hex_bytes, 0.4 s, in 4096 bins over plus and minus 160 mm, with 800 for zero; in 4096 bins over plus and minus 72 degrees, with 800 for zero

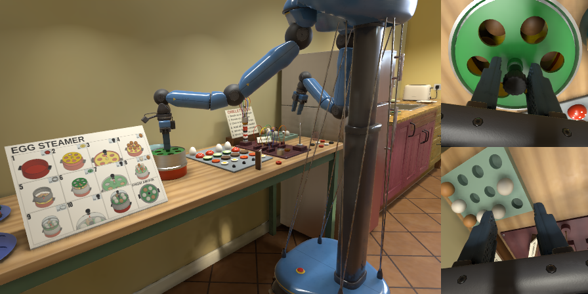R 487 248 1807, -16 96 24, 40 29 -87, 47. L -263 304 1242, 0 100 0, -17 0 98, 33. Base. Camera 446, -1 25 97, 100 5 0

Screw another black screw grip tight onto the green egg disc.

8008008008008008008148008008008007FF6A3A5C800800800
